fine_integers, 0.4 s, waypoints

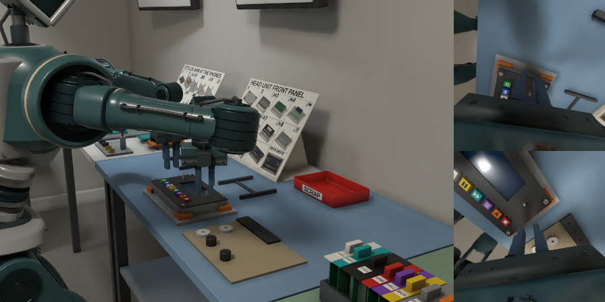R 372 -203 76, 0 1 -100, 77 -64 0, 18. L 429 39 77, 0 0 -100, 100 -10 0, 18. Base. Camera -311 -1129 507, 61 75 -27, 78 -63 0
37175,-20278,7610,-28363,-13382,-68,1775,42860,3879,7658,-23247,-21076,-25,1778,0,0,0

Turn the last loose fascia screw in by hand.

38849,-20238,7674,-20860,-23429,-30,1775,41202,4021,7727,-12769,-28666,-46,1778,30,41,3
